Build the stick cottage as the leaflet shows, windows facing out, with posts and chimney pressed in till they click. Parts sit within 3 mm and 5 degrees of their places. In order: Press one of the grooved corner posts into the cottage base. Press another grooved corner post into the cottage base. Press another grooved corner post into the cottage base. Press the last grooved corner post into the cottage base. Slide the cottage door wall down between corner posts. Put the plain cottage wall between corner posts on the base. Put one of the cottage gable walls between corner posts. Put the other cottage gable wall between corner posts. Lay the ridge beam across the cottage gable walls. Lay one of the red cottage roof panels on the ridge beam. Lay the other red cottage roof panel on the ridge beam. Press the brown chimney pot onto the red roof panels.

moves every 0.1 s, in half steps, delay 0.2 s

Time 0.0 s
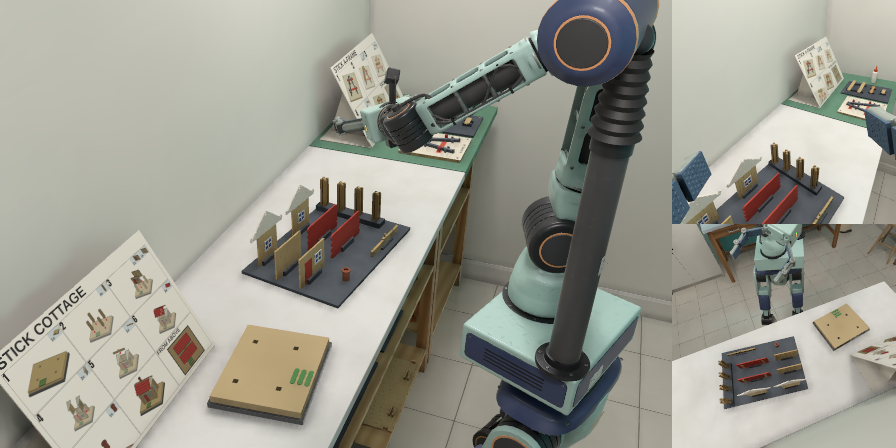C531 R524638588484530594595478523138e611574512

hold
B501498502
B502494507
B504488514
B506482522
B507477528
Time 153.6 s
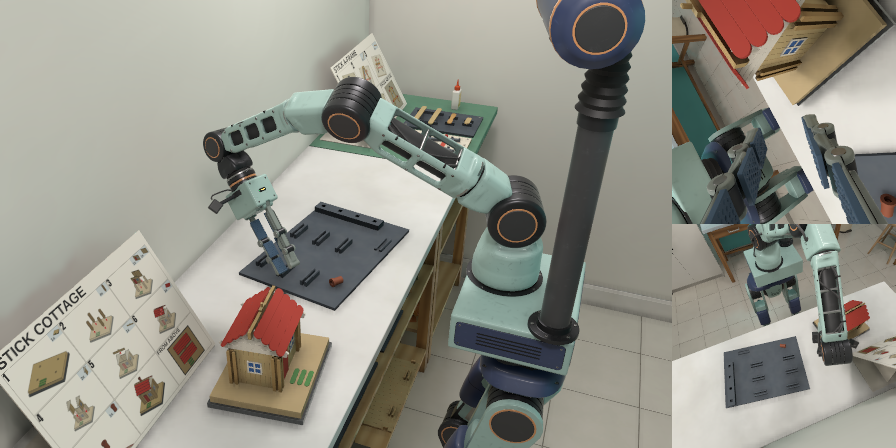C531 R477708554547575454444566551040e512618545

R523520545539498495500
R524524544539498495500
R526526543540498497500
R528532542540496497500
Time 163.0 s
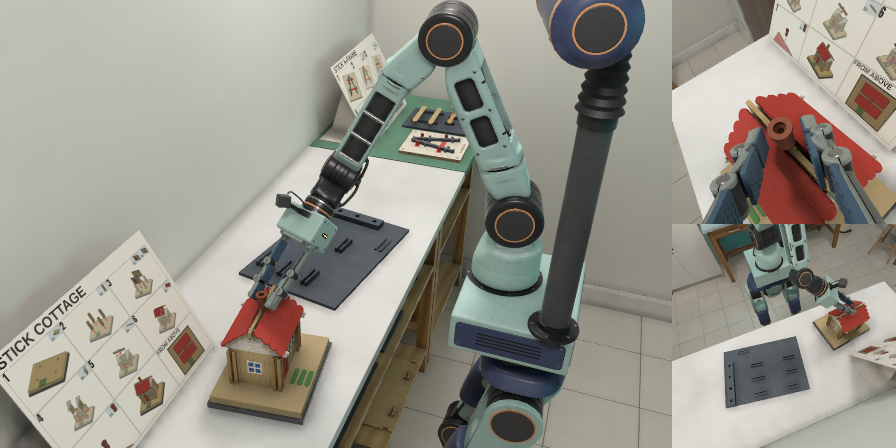C531 R471702517449565444428502569036e552582540

R513484513
R526470527500500500511
R530464531495498499500
R531464528489494497540
R542450531485492495540
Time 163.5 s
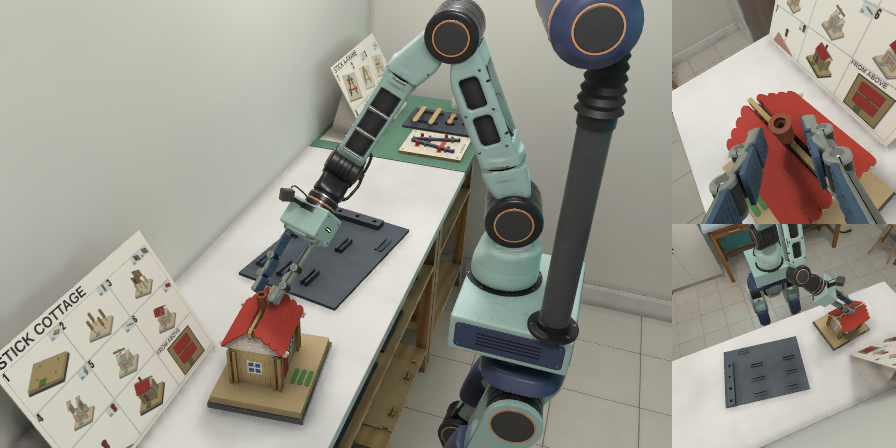C531 R474699520449565444428502569036e556580540

R557434536485492495536
R565426538496498498500
R562432533508504502500
R550448524514506503500
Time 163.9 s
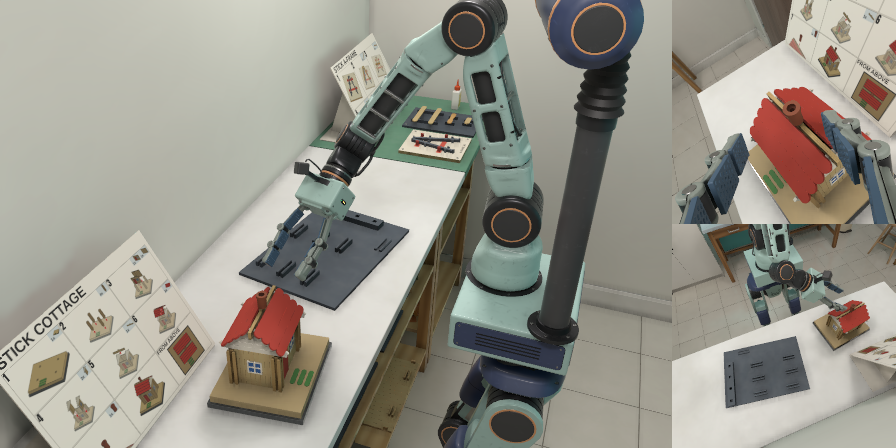C531 R483687527453561436425510565082e565577542

R533466520515506502500
R513484511510504501500
R504494502
hold
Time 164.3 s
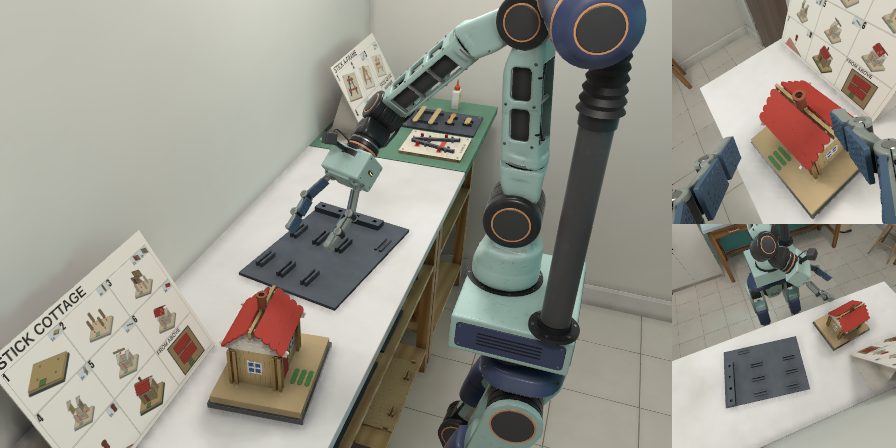C531 R494676533449565443427503569090e586574536

hold
hold
hold
hold
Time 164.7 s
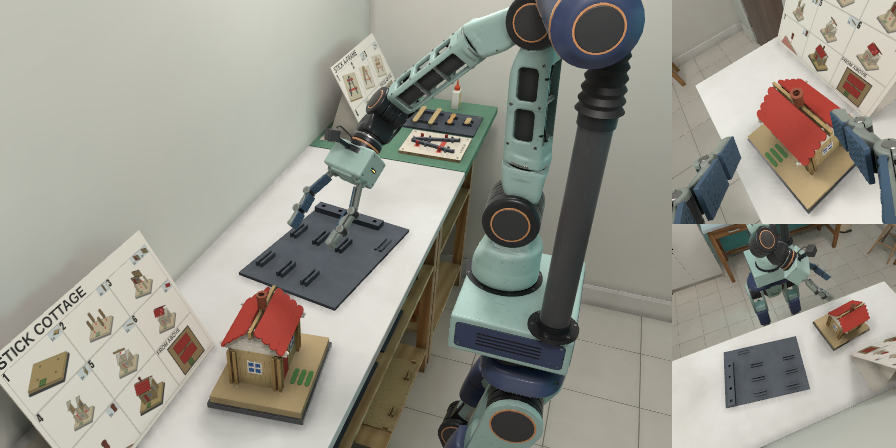C531 R494675533449566444428502569090e588574535

hold
hold
hold
hold
